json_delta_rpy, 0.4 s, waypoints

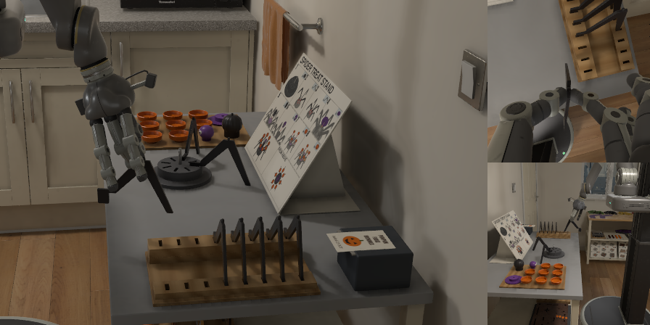R 382 -328 188, 36 -15 -92, -31 -95 3, 0, tips 0 -13 174, 30 94 176, 0 9 177, -30 95 176. Base. Camera 263 -1825 781, 20 91 -37, 98 -21 3

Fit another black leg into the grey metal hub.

{"arm": {"position": {"x": -22.6, "y": 76.0, "z": -3.5}, "rotation": {"roll": 0.1, "pitch": 0.0, "yaw": 36.6}, "thumb": {"thumb_x": 0.0, "thumb_y": 24.8, "thumb_z": -13.7}, "index": {"index_x": 0.0, "index_y": 0.0, "index_z": -0.2}, "middle": {"middle_x": 0.0, "middle_y": -39.0, "middle_z": -24.9}, "ring": {"ring_x": 0.0, "ring_y": -0.6, "ring_z": 0.3}}, "base": {"forward": 0.2, "left": 0.0, "turn_left": 0.0}}
